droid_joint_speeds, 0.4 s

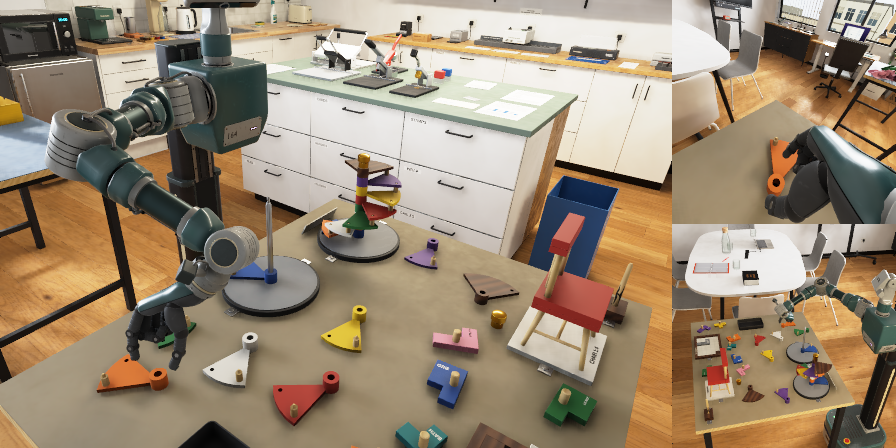R joints 99 64 -122 82 -106 104 4, 458 -535 58, 15 -39 -91, -93 -36 0, 36, tips 15 12 124, 15 82 126, 6 43 74, -10 40 66, -21 39 60. Torso joints 682. Base. Camera 1014 -834 623, -50 72 -48, 81 59 4

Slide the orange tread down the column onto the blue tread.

[-0.03, -0.02, 0.00, -0.03, 0.00, -0.03, 0.01, 0.67, 0.000, 0.011, 0.000, 0.000, -0.008, 0.000, 0.000, 0.000, 0.000, 0.000, 0.000, 0.000, 0.000, 0.000, 0.000, 0.000, 0.000, 0.000, 0.000]
